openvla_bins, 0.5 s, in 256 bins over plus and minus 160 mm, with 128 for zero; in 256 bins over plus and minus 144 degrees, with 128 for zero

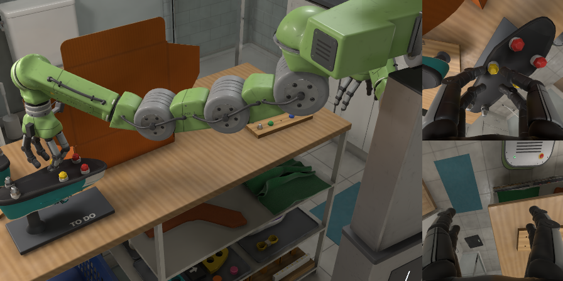R 508 -143 1678, -1 81 59, -88 27 -38, 126, tips 18 -74 147, 18 74 147, -18 74 147, -18 -74 147. L -423 55 1253, -3 84 54, 93 22 -29, 24, tips 18 20 146, 18 -20 146, -18 -20 146, -18 20 146. Base. Camera 982, 1 -81 -59

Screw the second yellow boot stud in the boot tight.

128 128 128 128 128 128 255 128 128 128 128 128 128 128 128 128 128 128 128 136 133 132 128 106 111 29 128 123 128 128 131 128 128 133 128 128 125 128 128 128 128
